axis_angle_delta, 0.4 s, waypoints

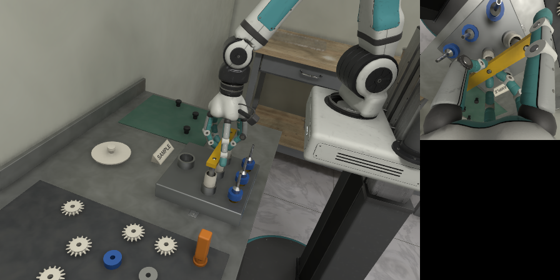R 373 160 163, -4 7 -100, 100 -7 -5, 24, tips 0 -20 146, 100 -32 140, 12 15 146, -13 16 145, -89 -29 145. Base. Camera 274 879 638, 15 -82 -54, -95 -27 15

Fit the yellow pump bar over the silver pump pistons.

position: 0.0 0.0 -0.5; rotation: 0.98 0.18 0.03 0.4; gripper: 0.9; thumb: 0.1 2.3 -1.4; index: 0.0 0.0 0.0; middle: -0.4 -1.8 -0.9; ring: 0.1 -1.4 -0.6; little: 0.0 0.0 0.0
base: 0.0 0.0 0.0
